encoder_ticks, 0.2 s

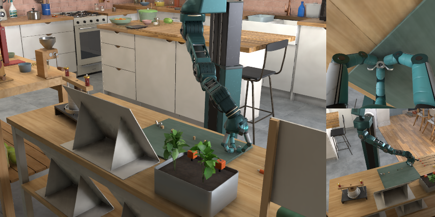R joints -79 58 33 35 -67 117, 148 623 11, 2 5 -100, 69 -73 -3, 16, tips 0 -17 137, 14 8 137, -14 8 138. Torso joints 605. Base. Camera 895 1854 713, -31 -89 -34, -94 33 0
1154,2710,2423,2441,1289,3382,16,0,-17,137,14,8,137,-14,8,138,605,0,0,2048

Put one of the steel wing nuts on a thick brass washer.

1154,2710,2423,2441,1289,3381,15,0,-17,136,13,7,136,-12,7,137,605,0,0,2048
